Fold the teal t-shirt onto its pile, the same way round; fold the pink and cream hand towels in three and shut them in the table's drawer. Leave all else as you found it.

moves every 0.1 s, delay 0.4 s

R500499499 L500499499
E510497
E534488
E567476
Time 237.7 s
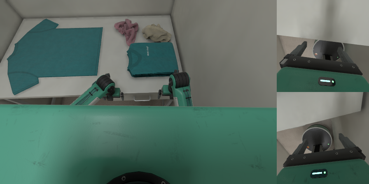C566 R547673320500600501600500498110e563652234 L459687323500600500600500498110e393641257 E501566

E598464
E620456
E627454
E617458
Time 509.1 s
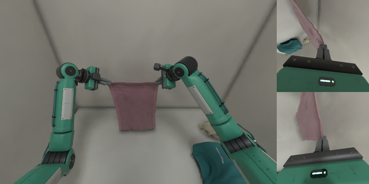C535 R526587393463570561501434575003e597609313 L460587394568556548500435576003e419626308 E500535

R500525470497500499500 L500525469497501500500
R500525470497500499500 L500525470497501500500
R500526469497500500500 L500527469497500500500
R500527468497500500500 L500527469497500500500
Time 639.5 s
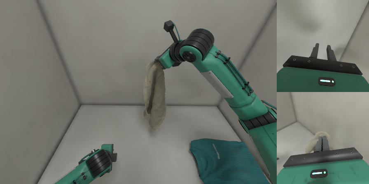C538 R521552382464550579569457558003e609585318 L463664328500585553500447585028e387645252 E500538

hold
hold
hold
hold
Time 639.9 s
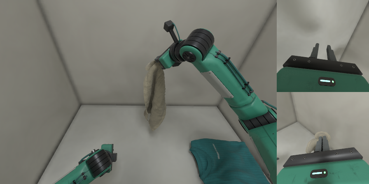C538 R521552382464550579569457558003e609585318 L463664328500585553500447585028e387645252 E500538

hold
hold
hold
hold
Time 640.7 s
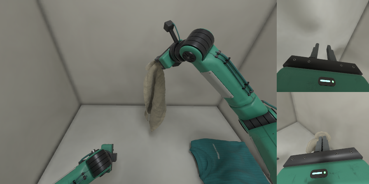C538 R521552382464550579569457558003e609585318 L463664328500585553500447585028e387645252 E500538

hold
hold
hold
hold
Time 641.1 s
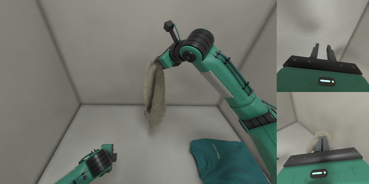C538 R521552382464550579569457558003e609585318 L463664328500585553500447585028e387645252 E500538

hold
hold
hold
hold
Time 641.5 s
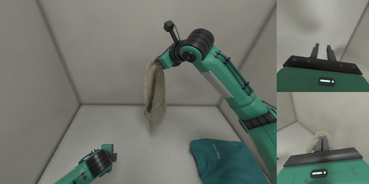C538 R521552382464550579569457558003e609585318 L463664328500585553500447585028e387645252 E500538

hold
hold
hold
Le511508490
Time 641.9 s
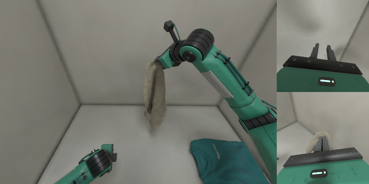C538 R521552382464550579569457558003e609585318 L463664328500585553500447585028e387645252 E500538

Le523516478
Le530518473
Le533517473
Le535516474
Re502497500 Le534513477
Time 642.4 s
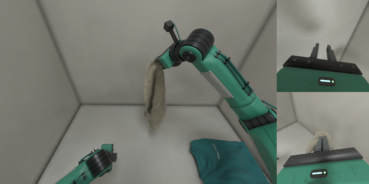C538 R521552382464550579569457558003e609585318 L463664328500585553500447585028e389646250 E500538

hold
hold
hold
hold
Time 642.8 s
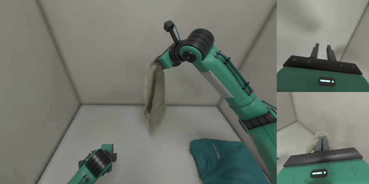C538 R521552382464550579569457558003e608585319 L463664328500585553500447585028e402654238 E500538

hold
hold
hold
hold
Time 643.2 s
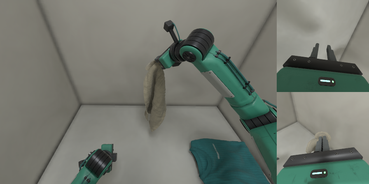C538 R521552382464550579569457558003e609584319 L463664328500585553500447585028e407655235 E500538

hold
hold
hold
hold
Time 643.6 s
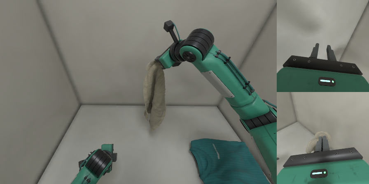C538 R521552382464550579569457558003e609584318 L463664328500585553500447585028e407655235 E500538

L500498507501500495500
L501497515501500490500
L501497518501501488500
L501497518501501488503
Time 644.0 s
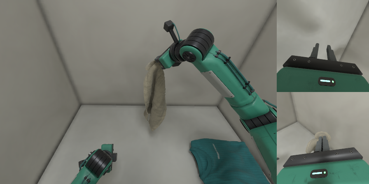C538 R521552382464550579569457558003e609584318 L463664328500585553500447585028e407655235 E500538

L501497517501501488500
L501497516501501488500
L501497515501500488500
L502496515501500488500
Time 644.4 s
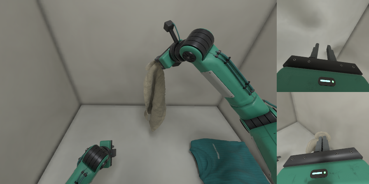C538 R521552382464550579569457558003e609584318 L463663334510584554494447584028e407655236 E500538

L503496515501501489500
L502496515502501489503
L502496514502500488500
L502496513501500488500
